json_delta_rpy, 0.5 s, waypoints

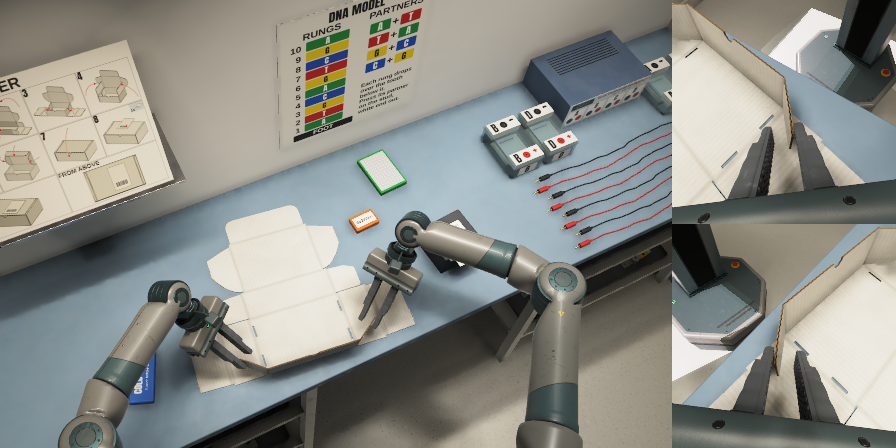R 596 -130 57, -36 46 -81, 78 63 2, 26. L 595 186 57, -35 -46 -81, -78 63 -2, 26. Base. Camera -51 261 1685, 48 -21 -85, -32 -94 5

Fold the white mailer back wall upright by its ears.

{"right": {"position": {"x": 18.2, "y": -54.0, "z": 40.3}, "rotation": {"roll": -15.5, "pitch": 2.1, "yaw": -45.1}, "grip": 0.52}, "left": {"position": {"x": 17.4, "y": 54.5, "z": 40.6}, "rotation": {"roll": 15.2, "pitch": 2.4, "yaw": 45.1}, "grip": 0.52}}
